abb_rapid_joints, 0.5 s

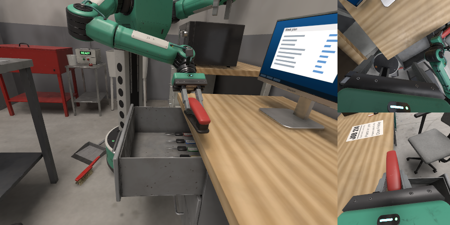R joints 59 47 -80 90 16 -75 -85, 720 -398 340, 61 -47 -64, -61 -79 0, 35. L joints 104 7 -87 77 -78 97 -109, 603 -60 649, 0 0 -100, 0 -100 0, 110. Torso joints 674. Camera 976 -849 532, -57 72 -39, 76 64 6
T_ROB_R: MoveAbsJ [58.7,47.4,-80.4,90.0,16.5,-74.6,-84.6], vmax, fine, tool0;
T_ROB_R: g_MoveTo 34.8;
T_ROB_L: MoveAbsJ [103.6,7.3,-87.5,77.0,-77.8,97.1,-109.1], vmax, fine, tool0;
T_ROB_L: g_MoveTo 110.0;
Set_torso [674.3];

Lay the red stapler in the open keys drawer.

T_ROB_R: MoveAbsJ [51.6,52.0,-81.1,105.3,13.5,-95.5,-66.8], vmax, fine, tool0;
T_ROB_R: g_MoveTo 0.0;
